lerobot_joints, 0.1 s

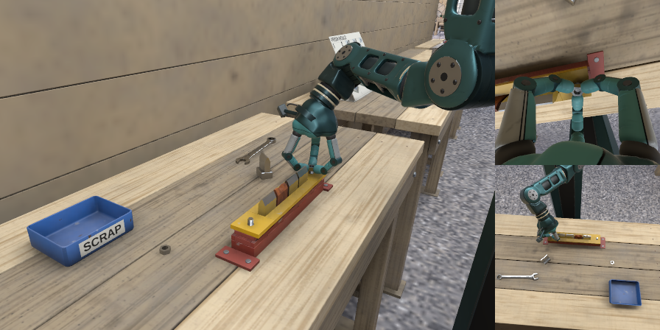R joints 61 -7 101 40 -88 96, 268 -196 51, 1 -1 -100, -92 -40 0, 13, tips 0 -15 135, 13 7 135, -12 7 135. Torso joints 811. Base. Camera 301 563 389, 13 -91 -40, -99 -15 1
{"j1.pos": 61.3, "j2.pos": -7.5, "j3.pos": 100.6, "j4.pos": 39.9, "j5.pos": -88.5, "j6.pos": 95.8, "grip.pos": 9, "thumb_x.pos": 0.0, "thumb_y.pos": -15.3, "thumb_z.pos": 135.4, "index_x.pos": 12.7, "index_y.pos": 7.4, "index_z.pos": 135.2, "middle_x.pos": -12.4, "middle_y.pos": 7.2, "middle_z.pos": 135.1, "t1.pos": 811.2, "forward.pos": 0.0, "left.pos": 0.0, "turn_left.pos": 0.0}

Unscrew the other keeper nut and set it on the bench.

{"j1.pos": 61.2, "j2.pos": -5.7, "j3.pos": 99.3, "j4.pos": 40.0, "j5.pos": -94.1, "j6.pos": 90.1, "grip.pos": 0, "thumb_x.pos": 0.0, "thumb_y.pos": -13.2, "thumb_z.pos": 134.1, "index_x.pos": 8.0, "index_y.pos": 4.5, "index_z.pos": 132.5, "middle_x.pos": -8.9, "middle_y.pos": 5.7, "middle_z.pos": 133.1, "t1.pos": 811.2, "forward.pos": 0.1, "left.pos": 0.0, "turn_left.pos": 0.0}
